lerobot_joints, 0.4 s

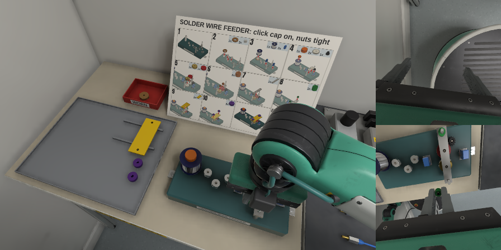R joints 75 63 -76 132 -94 95 -107, 423 -264 1000, 0 1 -100, -10 -99 -1, 13. L joints -32 8 -10 86 0 -43 1, 185 246 433, 16 -1 -99, -20 -98 -2, 110. Torso joints 666. Camera 261 -185 1434, 58 16 -80, 22 -97 -3
{"right_j1.pos": 74.8, "right_j2.pos": 63.1, "right_j3.pos": -75.7, "right_j4.pos": 131.8, "right_j5.pos": -94.5, "right_j6.pos": 94.6, "right_j7.pos": -106.5, "right_grip.pos": 12, "left_j1.pos": -32.2, "left_j2.pos": 8.3, "left_j3.pos": -10.0, "left_j4.pos": 85.5, "left_j5.pos": 0.3, "left_j6.pos": -43.4, "left_j7.pos": 1.2, "left_grip.pos": 100, "t1.pos": 665.8}

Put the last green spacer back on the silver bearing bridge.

{"right_j1.pos": 72.7, "right_j2.pos": 67.1, "right_j3.pos": -76.2, "right_j4.pos": 131.4, "right_j5.pos": -96.4, "right_j6.pos": 92.5, "right_j7.pos": -110.9, "right_grip.pos": 0, "left_j1.pos": -32.1, "left_j2.pos": 8.3, "left_j3.pos": -10.0, "left_j4.pos": 85.5, "left_j5.pos": 0.2, "left_j6.pos": -43.5, "left_j7.pos": 1.3, "left_grip.pos": 100, "t1.pos": 665.8}
